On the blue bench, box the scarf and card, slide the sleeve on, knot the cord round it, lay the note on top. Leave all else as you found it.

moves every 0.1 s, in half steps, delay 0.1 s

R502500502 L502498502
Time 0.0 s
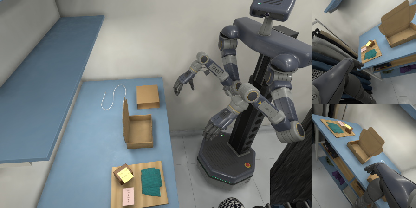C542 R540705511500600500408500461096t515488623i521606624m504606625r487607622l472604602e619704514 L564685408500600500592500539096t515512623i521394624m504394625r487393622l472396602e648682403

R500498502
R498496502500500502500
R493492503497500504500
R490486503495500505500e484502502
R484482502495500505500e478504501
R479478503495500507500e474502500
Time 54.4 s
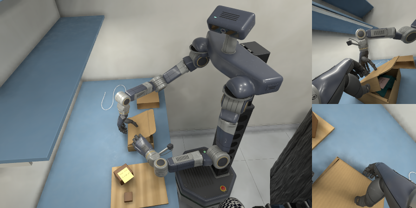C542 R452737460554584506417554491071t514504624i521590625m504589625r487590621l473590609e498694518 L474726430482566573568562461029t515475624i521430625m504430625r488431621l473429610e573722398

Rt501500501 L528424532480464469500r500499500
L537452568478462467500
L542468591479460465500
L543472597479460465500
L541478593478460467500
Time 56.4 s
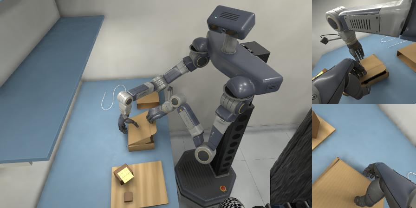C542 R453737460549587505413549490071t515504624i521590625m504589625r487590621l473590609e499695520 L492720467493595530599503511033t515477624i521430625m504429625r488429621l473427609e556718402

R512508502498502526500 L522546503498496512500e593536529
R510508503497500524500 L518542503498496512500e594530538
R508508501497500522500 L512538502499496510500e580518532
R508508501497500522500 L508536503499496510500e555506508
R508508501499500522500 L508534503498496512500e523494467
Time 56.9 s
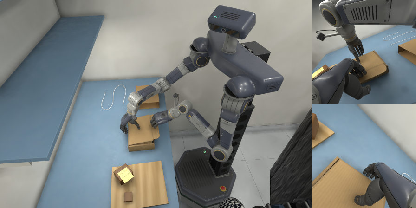C542 R455739460528596503405529490070t515505625i521590625m504589625r487590621l473590609e504703526 L496732468482594529598514515033t515477624i521430625m504429625r488428621l473427609e580726410

R508510501499500520500t501500500 L508532501499498510500e501488448
R506508501498500512500 L506520501e497492467
L504506501500500502500e499498490
hold
Rt501499500
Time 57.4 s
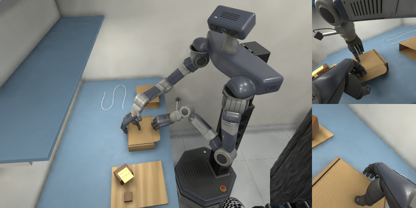C542 R455740460518598501402518489070t515505625i521590625m504589625r487590621l473590609e508707529 L496737468475593528596521517033t515477624i521430625m504429625r488429621l473427609e583725402

Rt501499499 L504502501500498502500
R506502501e497498504 L512512502499496508500
R508502499 L514522502498494516500
L512528502499492520500
L506532501499492522500r499503500
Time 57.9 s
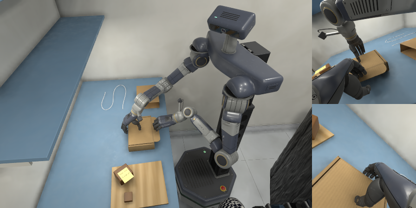C542 R456740460518598501402518489070t515505624i521590625m504589625r487590621l473590609e508707529 L498739468466590526593530520033t515477624i521430625m504429625r488426621l473427609e582723397

R504502501 L500534500497492522500r499505500
Rt501498501 L496536501499492520500e491494491
L492534499500494514500r498506500e487496494
L490530499501496510500r498507501e488498498
L492524499501496506500e493502503
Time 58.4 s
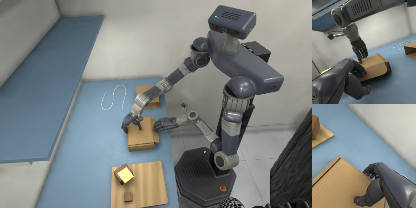C542 R456740460517598501402517489071t515504624i521590625m504590626r487590621l473590609e508706529 L497744468445581521583550524033t515477624i521430625m504430625r488427621l473427609e580720392

L494520499502496502500r499506501e497502504
L494518499502498500500
Lm500499501r499502501
Rm501499500 Lr499500501
L496516499
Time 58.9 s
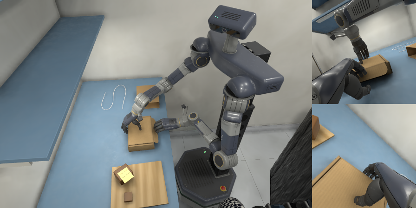C542 R456740460517598501402518489071t515504625i521590625m504590626r487590621l473590609e507706529 L496744468441578519580554525033t515477624i521430625m504430625r487432621l473427609e579721393

L498514500r499499502
Rt500499500 L502512500
L510508499m500499501r499499501e485494490
Rm500499499 L520506501r500499501e478488485
L528502504m500501500e480488485
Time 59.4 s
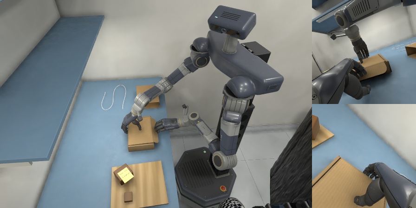C542 R456740460518598501402518489071t515504625i521590625m504590626r487590621l473590609e507706529 L498745468441579519581554525033t515477624i521430625m504429626r487430622l473427609e578720392

R502502500500500498500 L534500505e478488487
R502500500501500492500t500501499 L534496503e471488488
R500496502502500484500t500501500m500500501 L528484504r500500499e469488490
R496492501503500480500 L520472501494500497500e472490496
R494492501503500476500 L514458490477500495500
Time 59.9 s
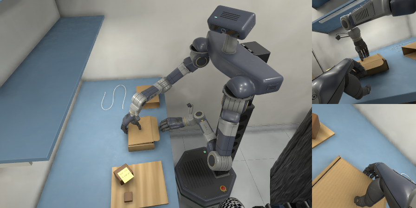C542 R456740460527596503404527490072t515504624i521590625m504590625r487590621l473590609e506705528 L506743469442579519581553525033t515477624i521430625m504430626r487429622l473427609e571717389

R492492499504500474500m499499500 L506452483463500493500
R494492499504500474500 L494454485460500494500
R496492499501500478500 L487464490468500496500
R496494499500500486500 L490482497482500497500
R498496502501500492500m501500500
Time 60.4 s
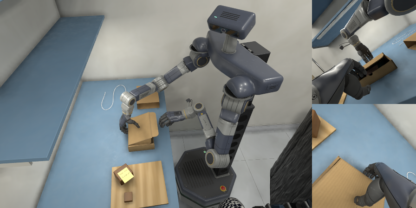C542 R454738459548588505413548491071t515504624i521590625m503589625r487590621l473590609e500697521 L505732465447585495584553510033t515477624i521430625m504430626r487429622l473427609e569719393

L502500500
R502498500
hold
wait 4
L500500502
hold
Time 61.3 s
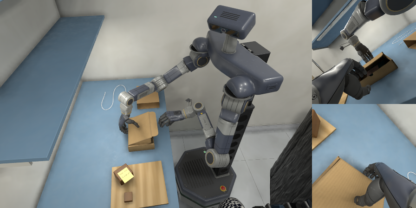C542 R454737459550587506414550491071t515504625i521590625m504590625r487590621l473590609e499695520 L505732465447585494584553509033t515477624i521430625m504430626r487429622l473427609e569720394

hold
L492500499
L482502497
L480502497
L482504499
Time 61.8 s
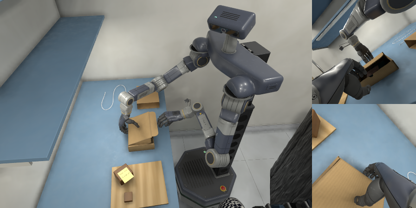C542 R454737459550587506414550491071t515504625i521590625m504590625r487590621l473590609e499695520 L502732464447584494584553509033t515477624i521430625m504430626r487429622l473427609e570720395

L484508500
Ri500498501 L486512498m500496500
Ri500497501m499497500 L488516498m500494501
Ri500495501m499495500 L486518498m500492502
Rr501498501 L486518498m500491503
